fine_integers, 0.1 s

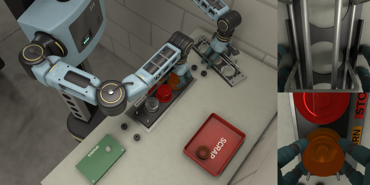R 471 28 58, 0 0 -100, -95 31 0, 39, tips 19 -28 130, 19 27 130, -19 29 131, -19 -30 131. L 597 233 15, 0 0 -100, -55 -84 0, 107, tips 19 62 131, 19 -62 131, -19 -62 131, -19 62 131. Base. Camera 596 -530 927, -24 44 -87, 91 40 -5
47051,2763,5755,18444,-25411,-23,3915,1895,-2799,13014,1857,2736,13041,-1857,2942,13082,-1857,-3006,13081,59700,23280,1466,30106,-8962,-28,10734,1861,6164,13083,1857,-6190,13114,-1857,-6175,13144,-1857,6174,13093,0,0,0

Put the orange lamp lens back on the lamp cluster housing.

47115,2764,5697,18325,-25479,-20,2428,1895,-2599,13014,1857,2536,12991,-1857,2692,13032,-1857,-2606,13031,59711,23275,1452,30114,-8967,-39,10753,1861,6169,13079,1857,-6158,13107,-1857,-6143,13136,-1857,6123,13105,-12,4,-1
